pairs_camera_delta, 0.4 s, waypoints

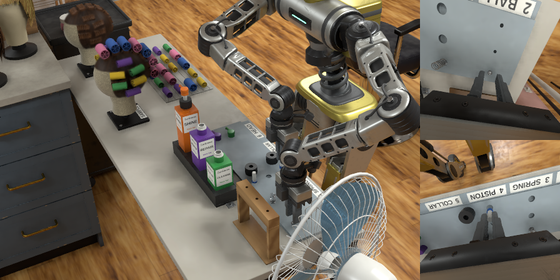R 218 53 1898, 7 82 56, 44 48 -76, 11. L 228 206 1710, 7 82 57, 43 49 -76, 25. Base. Camera 1979, -7 -82 -57

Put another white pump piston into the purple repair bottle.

R: position x=-119 y=-83 z=-47 rotation rx=+0.0 ry=+0.0 rz=-0.1 grip=-3 | L: position x=+0 y=+0 z=+0 rotation rx=+0.0 ry=+0.0 rz=-0.1 | base forward=+0 left=+0 turn_left=+0.0
